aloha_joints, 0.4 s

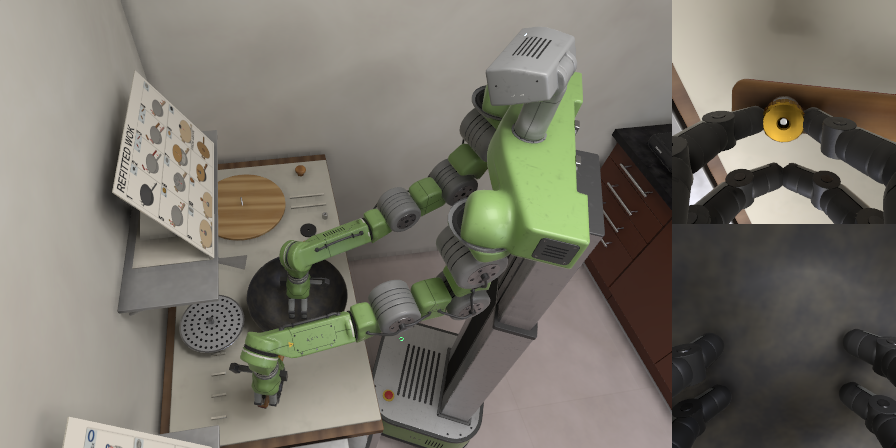R joints -40 24 39 23 32 -102 -34, 491 149 30, 1 1 -100, -28 96 1, 70, tips 18 -43 146, 18 43 146, -18 43 146, -18 -43 147. L joints 34 -7 90 8 36 -111 100, 456 452 103, -1 0 -100, 13 -99 0, 18, tips 18 16 146, 18 -18 146, -18 -6 142, -18 6 142. Torso joints 776. Base. Camera 200 825 1327, 16 -61 -78, -96 -29 2
[0.592, -0.125, 1.569, 0.134, 0.623, -1.930, 1.738, 0.14, 0.018, 0.016, 0.146, 0.018, -0.018, 0.146, -0.018, -0.006, 0.142, -0.018, 0.006, 0.142, -0.698, 0.411, 0.674, 0.409, 0.556, -1.784, -0.601, 0.55, 0.018, -0.043, 0.146, 0.018, 0.043, 0.146, -0.018, 0.043, 0.146, -0.018, -0.043, 0.147, 0.776, 0.000, 0.000, 0.000]

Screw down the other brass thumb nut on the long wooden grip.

[0.611, -0.055, 1.430, 0.246, 0.657, -1.993, 0.821, 0.03, 0.018, 0.003, 0.141, 0.018, 0.001, 0.139, -0.018, 0.001, 0.139, -0.018, -0.001, 0.139, -0.695, 0.421, 0.640, 0.401, 0.548, -1.757, -0.617, 0.60, 0.018, -0.043, 0.147, 0.018, 0.049, 0.147, -0.018, 0.044, 0.146, -0.018, -0.052, 0.148, 0.775, 0.000, 0.000, 0.000]
